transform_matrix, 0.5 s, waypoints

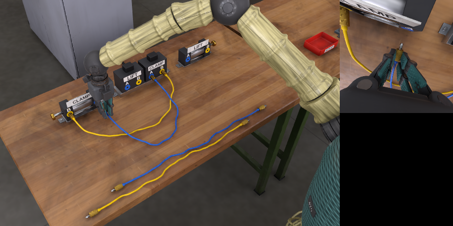R 871 -432 49, -1 1 -100, -80 -60 0, 14. Camera 617 562 1069, 0 -69 -72, -100 -1 1
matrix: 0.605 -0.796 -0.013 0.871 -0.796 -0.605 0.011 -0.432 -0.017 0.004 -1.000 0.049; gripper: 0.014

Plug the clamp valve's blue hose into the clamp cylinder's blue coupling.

matrix: 0.606 -0.796 -0.014 0.881 -0.796 -0.606 0.010 -0.446 -0.017 0.005 -1.000 0.051; gripper: 0.000
